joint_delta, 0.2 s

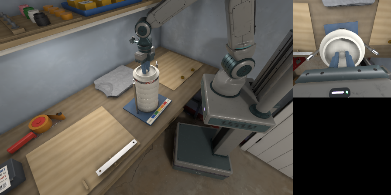R joints -17 19 -12 108 5 54 28, 516 60 295, -1 1 -100, -43 -90 0, 21. Torso joints 596. Base. Camera 368 668 736, 17 -67 -73, -98 -21 -3

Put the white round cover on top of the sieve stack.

R480505475504512493489479 T499 B500500500
